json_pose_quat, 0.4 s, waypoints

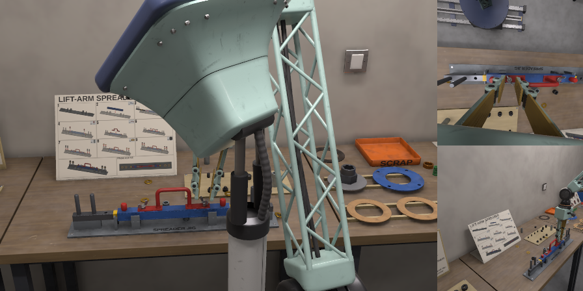R 645 -113 108, 6 11 -99, 54 83 12, 30. Base. Camera -490 549 869, 77 -48 -42, -53 -85 0
{"arm": {"position": [0.645, -0.113, 0.108], "rotation": [0.011, 0.285, 0.957, 0.059], "gripper": 0.030}, "base": [0.000, 0.000, 0.000]}

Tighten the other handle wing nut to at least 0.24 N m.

{"arm": {"position": [0.646, -0.113, 0.097], "rotation": [0.010, 0.283, 0.957, 0.059]}}
